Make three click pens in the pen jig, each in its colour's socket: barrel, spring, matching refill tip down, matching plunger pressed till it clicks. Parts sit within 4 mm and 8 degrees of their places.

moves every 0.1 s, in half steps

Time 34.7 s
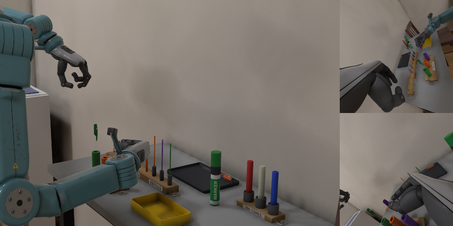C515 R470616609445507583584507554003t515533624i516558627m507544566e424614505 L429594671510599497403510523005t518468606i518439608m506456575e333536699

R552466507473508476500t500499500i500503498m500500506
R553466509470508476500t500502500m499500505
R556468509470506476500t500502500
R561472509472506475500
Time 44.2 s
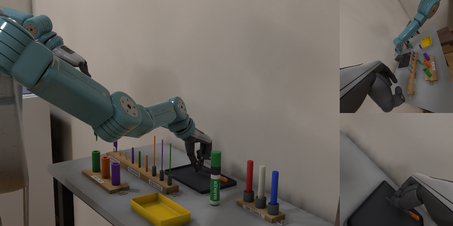C515 R521646643503600503580496559000t515544624i517550625m506544569e470586562 L429594671510599497403510523005t518468606i518439608m506456574e333536699

hold
hold
R500498500t500506498i501493498
R501490497
R507480489t501503499i501496498m500500501
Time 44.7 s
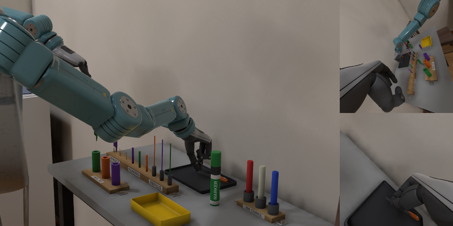C515 R521645642503600502581496559000t514543624i517551625m506544569e470586561 L429595671510599497403510523005t518468606i518439608m506456574e333536699

R519474477t501495500i499506500m500499504
R539478459500494500500t501491500i499510500m500500505
R556488445500488500500i499511501m500500504
R567494436502484499500t500495500i499507499
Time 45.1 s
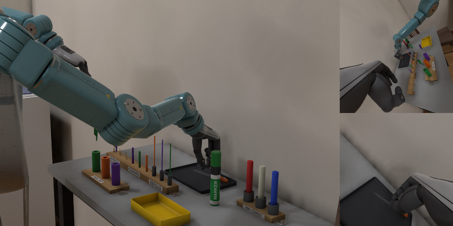C515 R529641635503600502578496562000t515535624i516558626m506544573e475586554 L429594671510599497403511523005t518468606i518439608m506456574e333536699

R566496437502484499500
R552498450502488499500
R536498466502492499500
R518498483
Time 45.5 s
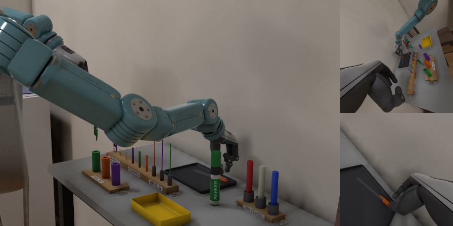C515 R540641624504600504572495569004t515533624i516560625m506544574e479584547 L429594671510599497403511523005t518468606i518439608m506456575e333536699

R506500494500498500500
hold
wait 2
R500500500
hold
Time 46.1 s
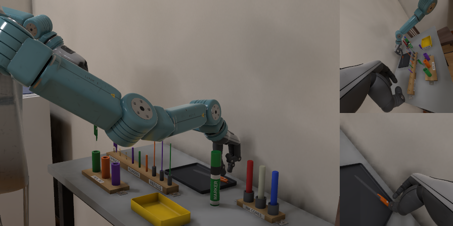C515 R540641624504600504571495570004t515533624i516560625m506544574e479584547 L429594671510599497403510523005t518468606i518439608m506456575e333536699

R495506503
R485518511
R480528514
R484528512
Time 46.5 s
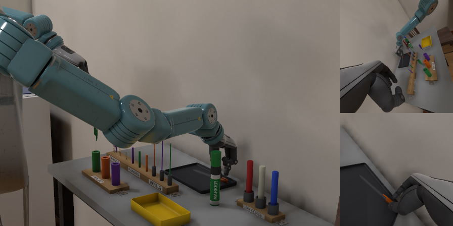C515 R538644626503600504571495570004t515533624i516560625m506544574e478585548 L429594671510599497403510523005t518468606i518439608m506456574e333536699

R491522508t500504500i500496500
R496512505
R498504504t500504500i500495500
R499500503t500504500i500495500
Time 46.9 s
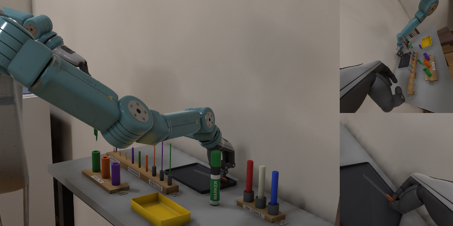C515 R537647627504600504571495570000t515537624i516557626m506544574e477586549 L429594671510599497403510523005t518468606i518439608m506456575e333536699

R499500503
R499500503t501502499i501497499
Rt501505498i501494497m500500497
hold
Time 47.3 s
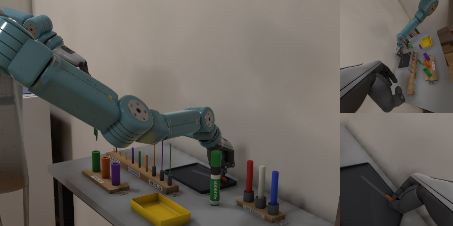C515 R537646627504600504571495570000t515538624i516554625m506544573e477586550 L429594671510599497403510523005t518468606i518439608m506456575e333536699

Rt501507498i501494498m500500497
Rm500500497
Rm500500497
Rm500500497
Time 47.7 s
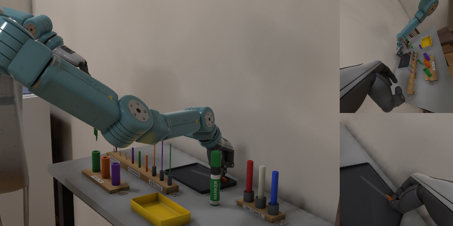C515 R537646627504600504571495570000t515538624i516555625m506544569e477586550 L429594671510599497403510523005t518468606i518439608m506456575e333536699

R500490500e496492500 L500490500e497502499
R500472500m500500497e490478506 L499474498e494500497
R498454501501500497500e483466510 L497456499e491494496
R497444499e481458511 L497446499502500499500e493486495
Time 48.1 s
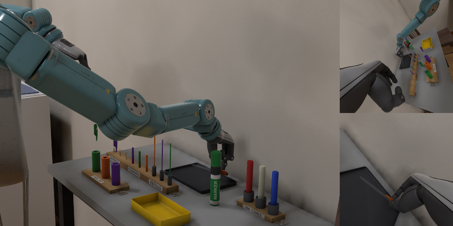C515 R536640627504600504571494570000t515538624i516555625m506544566e475582551 L428588670510599497403510523005t518468606i518439608m506456575e332536698

R498442501e484452512 L500444500e494480494
R500452500e486450515 L501452502e497476495
R500458500e487448517 L501456502e500476496
R500460500498500501500e485446518 L500460500e500480496
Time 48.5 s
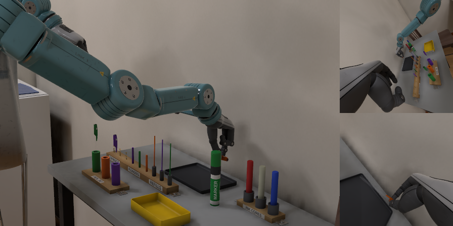C515 R537629627504600504571494570000t515538624i516555625m506544566e472572553 L429577671510599498403511523005t518468606i518439608m506456575e331531697

R500468500e487446521 L500468500e500484496
Re489462520 L503484501498500501500e500498496
Le501510497
L500502500
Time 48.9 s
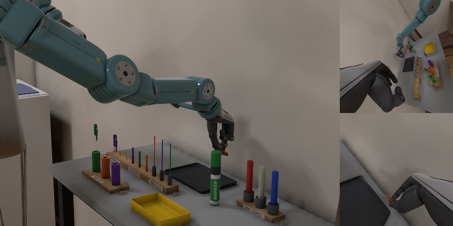C515 R536627627504600503571495570000t515538624i516555625m506544566e469563557 L429575671510599497403510523005t518468606i518439608m506456575e331530696

hold
R500498500
L500498500
R494498501499498498500
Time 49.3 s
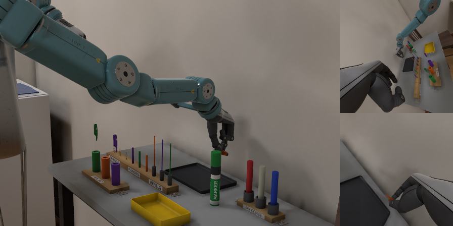C515 R536626627504600503571495570000t515538624i516555625m506544566e469564557 L429575671510599497403510523005t518468606i518439608m506456575e331530696

R480490502498496492500
R461480504497492483500
R439472507498486476500
R424466509495484471500
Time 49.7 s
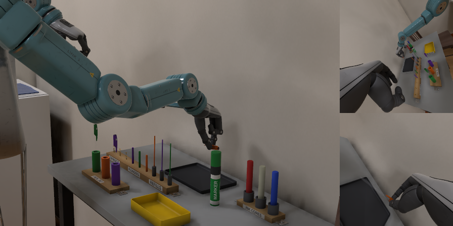C515 R528622628517598502565487575000t515538624i516555625m506544566e465573549 L429575671510599497403510523005t518468606i518439608m506456575e331530696

R416464511493482467500
R416462511494480465500
R417462508495480466500e474532459
R417464508495480466500e477526465
